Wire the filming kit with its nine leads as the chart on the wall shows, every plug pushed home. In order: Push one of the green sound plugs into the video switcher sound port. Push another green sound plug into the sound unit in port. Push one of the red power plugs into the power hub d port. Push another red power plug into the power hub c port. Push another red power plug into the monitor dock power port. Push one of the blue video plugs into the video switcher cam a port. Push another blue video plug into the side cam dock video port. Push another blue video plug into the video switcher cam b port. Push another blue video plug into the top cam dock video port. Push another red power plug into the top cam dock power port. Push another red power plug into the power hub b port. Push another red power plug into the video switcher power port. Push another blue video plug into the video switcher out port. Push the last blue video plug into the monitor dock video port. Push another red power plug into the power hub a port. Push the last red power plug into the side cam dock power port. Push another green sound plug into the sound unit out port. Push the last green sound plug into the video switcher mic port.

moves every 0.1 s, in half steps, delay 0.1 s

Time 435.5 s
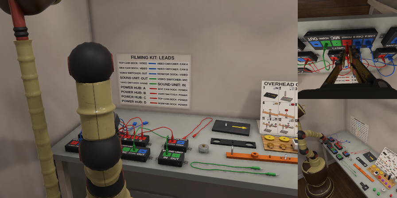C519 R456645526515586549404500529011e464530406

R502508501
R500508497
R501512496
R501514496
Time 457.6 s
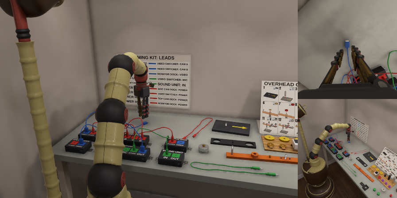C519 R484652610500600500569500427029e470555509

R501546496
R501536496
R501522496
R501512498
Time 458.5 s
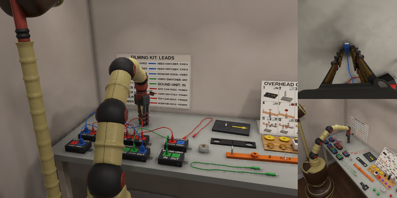C519 R484661610500600500568500427029e470558511

hold
hold
hold
hold
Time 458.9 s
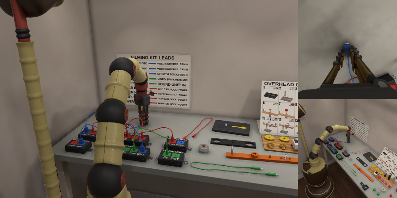C519 R484661609500600500569500427020e470558511

hold
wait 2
R501472498502504501500
R500442500502510501500
R500412500500526500500
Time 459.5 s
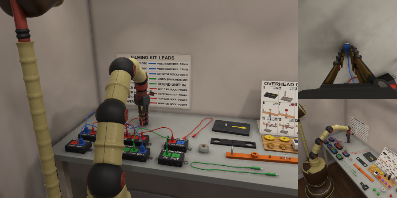C519 R484658610500600500567500426019e470556509

R500404497500542500500
R500402497499554502500
R502400497499562502500
R512412484499568502500
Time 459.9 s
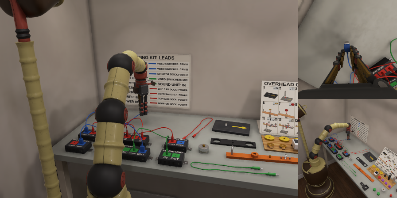C519 R483639610500600501540501408019e470552506

R523426467500572500500
R537452443500570500500
R548474426499568502500
R553490417499566502500
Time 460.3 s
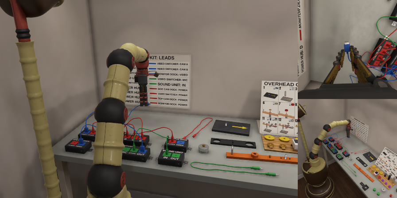C519 R489626602500600501490501401019e471544496

R556494416499564504500
R554496415501564506500
R555496414504562511500
R556496412510562513500
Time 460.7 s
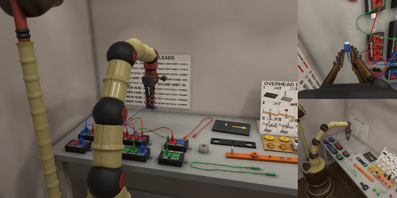C519 R499626586497600502450501413019e474538485

R559494412513564516500
R558494411518564516500
R558494411520562513500
R556496409521562509500
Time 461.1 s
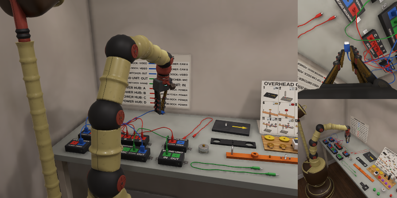C519 R512625566489598518413500450019e474529460

R555496408522562507500
R553496410522562505500
R552498411522562502500
R549504419521558499500
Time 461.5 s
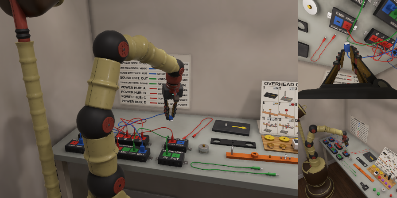C519 R523625550495593536401499487019e468526445

R542516431518550496500
R532540456512536497500
R520562480507522498500
R512564497501510498500
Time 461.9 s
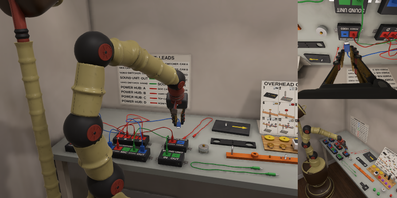C519 R532632536511587548403499525019e461526434

R505548504500504497500
R500522503
R498504499
hold
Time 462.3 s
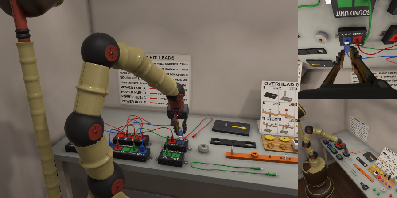C519 R533641537514587548404500528019e463527437

hold
hold
hold
R500496500
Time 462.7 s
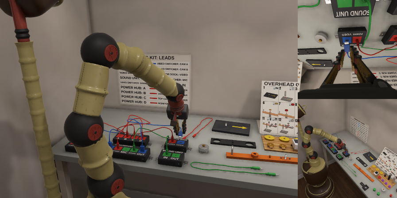C519 R533641536514587548404500528019e463527437

hold
R501496498
hold
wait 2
R505514519
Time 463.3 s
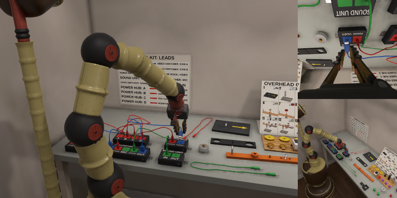C519 R533640537514587548404500528019e463527437

R512530540
R518538558
R519528563
R517514556
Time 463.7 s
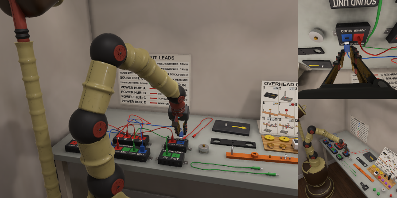C519 R535646544514587547404500528019e470529445

R513506546
R507512523
R500524503
R497520490
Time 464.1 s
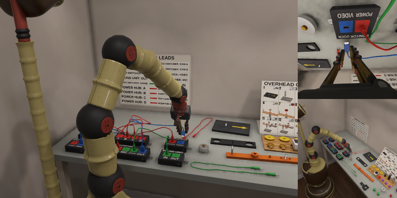C519 R538651554514587548404500528019e476531454

R496504486
R495490483
R495484483
R495482481
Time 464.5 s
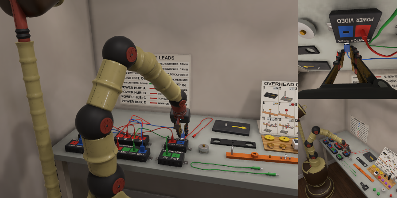C519 R538652552514586549404500528020e474531451

R493482479
R495484478
R495486478499500502504
R493488477
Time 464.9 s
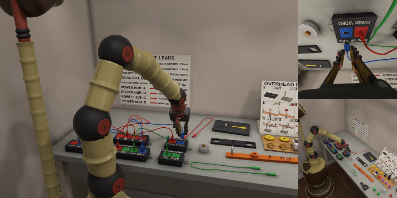C519 R537648549514586549404500528020e472530448

R495490478497500500490
R496486486
R498480493
R497478488
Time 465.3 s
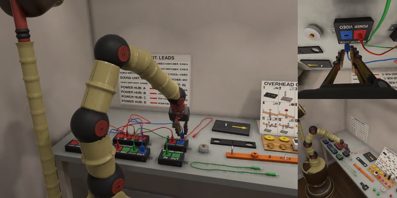C519 R536647547515586549404500528020e470529446

R495480481
R493484477
R493490477
R495494483
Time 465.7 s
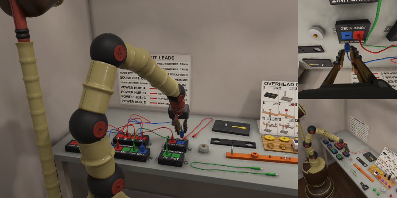C519 R535643543514586548404500528019e467528442

hold
hold
hold
hold
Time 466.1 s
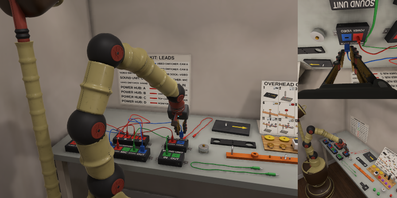C519 R534643542514587548404500528019e467528441

hold
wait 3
R494500472511498499500
R487504452519498495500
R489504459517500495500
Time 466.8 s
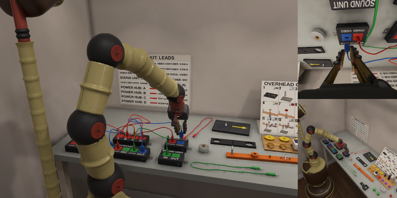C519 R534644539514584552404499527019e463529436

R496504482
R503508500
R502508501
R500508497
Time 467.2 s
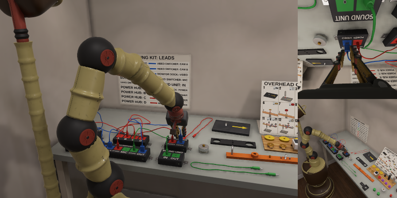C519 R533645535515581556404499527019e462530435

R498510496
R499516494
R499522494
R501526493
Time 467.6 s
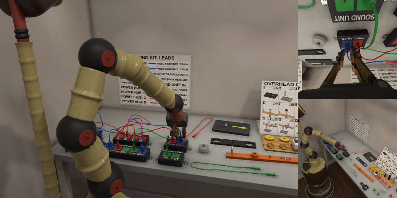C519 R533646536516580558404499527019e462531435

R499526492
R497522490
R499520489
hold
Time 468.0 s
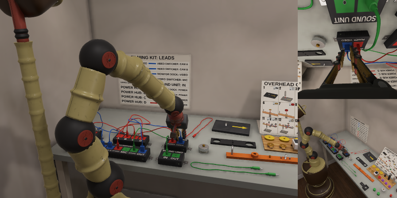C519 R533648536516579559404499527019e462532436

hold
R499508494
R500498497494500501510
R500496497
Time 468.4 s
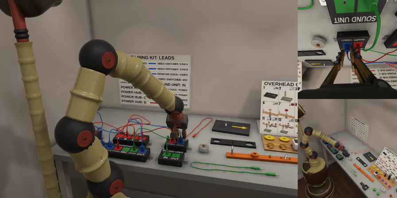C519 R533648536516580558404499527019e462531436

hold
hold
hold
hold
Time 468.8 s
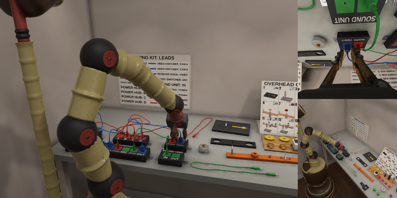C519 R533648535516581557404499527029e463531436

R499494494497500500492
R493486474490500503500
R486474453483500505500
R483458454475500509500
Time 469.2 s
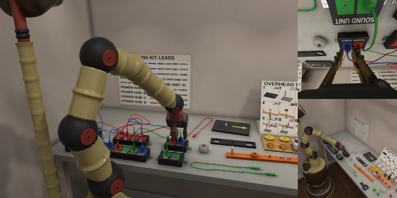C519 R532646532515584553404500527029e460528434

R489446466469500511500
R495440481463500512500
R499438489463500512500
R499434492463498512500
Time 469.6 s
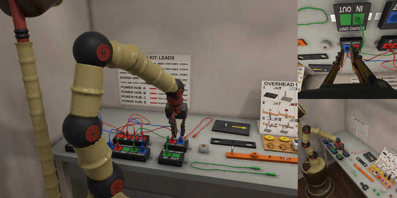C519 R530635525509594533404499528021e460525434

R501434493464500510500
R505438509464504510500
R512446530467508510500
R523470559478512508500
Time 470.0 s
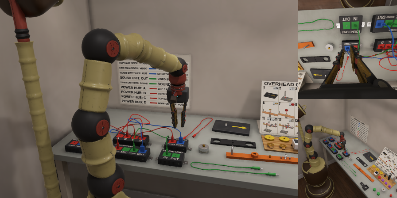C519 R530623525503599511404500529021e465524440

R529492579491514505500
R530504588496516502500
R530508588499516502500
R530518588502516501500
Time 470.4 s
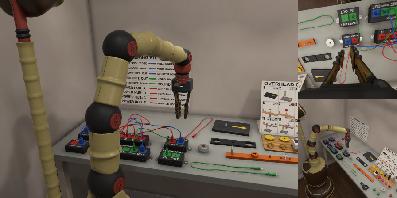C519 R536620540500600500407500538021e477528457

R530528582503518500500
R524542567503518500500
R519552550503514500500
R512550533503512500500
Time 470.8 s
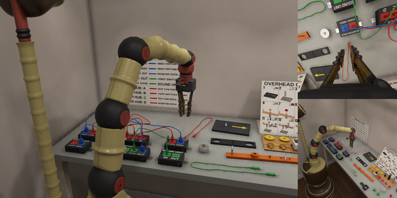C519 R542628559499600499414500550021e487536475

R508536522501508498500
R503518510501504498500
hold
hold
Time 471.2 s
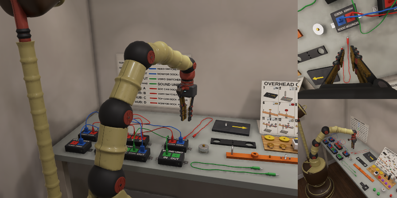C519 R544635563499600499416500555021e489539478

hold
R494522495
R489548491
R487568490
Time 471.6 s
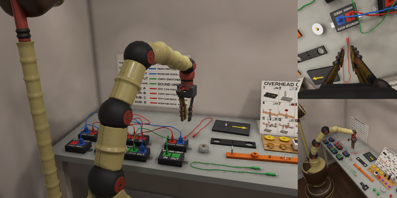C519 R543638563500600500416500555021e489539479

R493570492
R497570495
R500560497
R498548496
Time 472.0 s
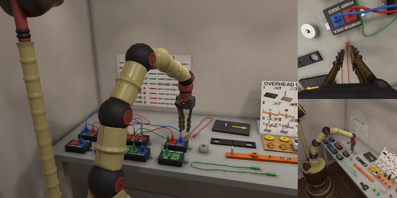C519 R542653562500600500416500555021e491542482

R498536496
R498522499
R498514499
hold
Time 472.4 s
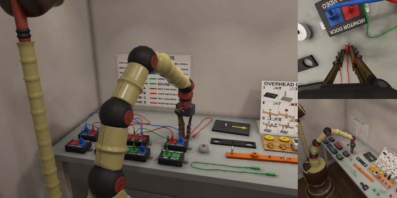C519 R542661562500600500416500555021e492544483

R500502497
hold
R500502497500500500490
R500502497500500500490
R500502497500500500490
hold
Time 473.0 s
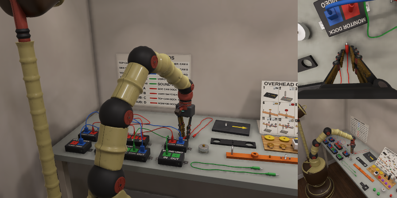C519 R542661562500600500416500555020e492544483

R500502497500500500492
R498500499502500501496
hold
R498500499500500500497
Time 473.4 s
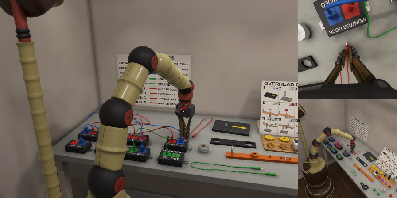C519 R542661562499600500416499555011e492544483

R498500499500500500497
R498500499500500500497
R500500497500500500497
hold
hold
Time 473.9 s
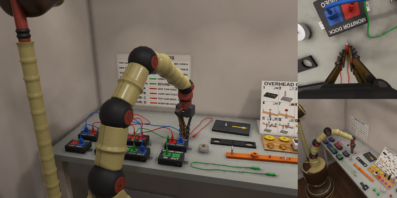C519 R542661562500600500416500555011e492544483

R498500499500500500497
R498500499500500500497
R498500499502500501497
R498500499502500501497
hold
R498484499501500498500
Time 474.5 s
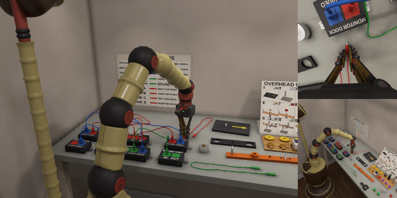C519 R542661562499600500416499555011e492544483

R498456499
R500424497504496498500
R498402496508494496500
R497396495511494493500
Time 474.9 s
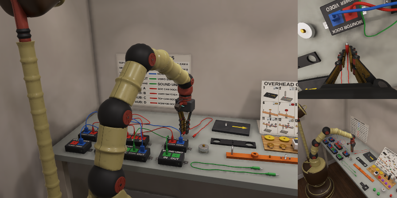C519 R542651562501600502415499553011e490541480

R497392498512492491500
R485400493513490493500
R466410488515490491500
R439430480515490491500
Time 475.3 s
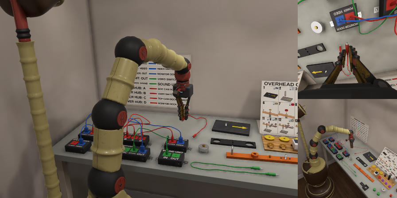C519 R538628560507599514412500547011e480531465

R417458473513490493500
R404484470514492496500
R400494469514492496500
R400496469514490496500
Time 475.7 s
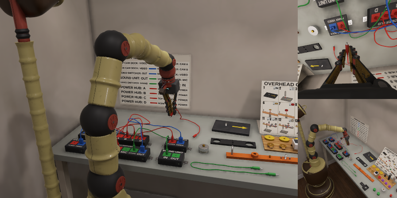C519 R519623555512596525409500542011e467526448

R402496469514490496500
R401498468512492497500
R401498468512492497500
R402498469514490498500
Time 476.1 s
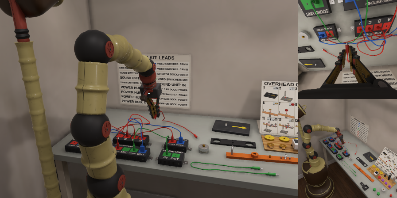C519 R498623549514593535407501536011e458525431

R402498469514490498500
R404508467514492498500
R407522470512492497500
R425544476510492500500
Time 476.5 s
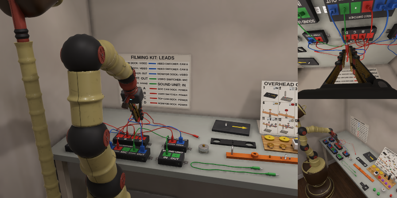C519 R480625543515589544405501531011e456526418

R451572484506494502500
R476590491
R492596494e506500551
R498582496e504498554
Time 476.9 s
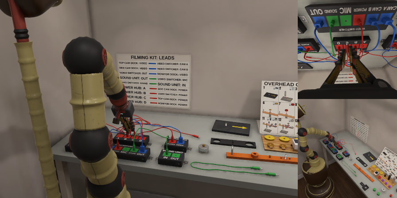C519 R471643541514587548404500528011e458528419

R501564496e503500545
R501540493500500500497
R500516487501500498497
R498496486501500498497
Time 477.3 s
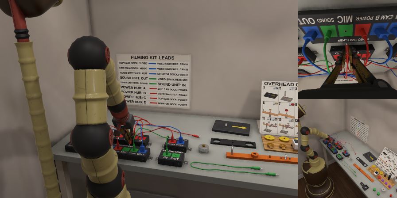C519 R471653540514587548404500528011e458528425

R497488485500500500497
R497486485
R498486480
R498484480
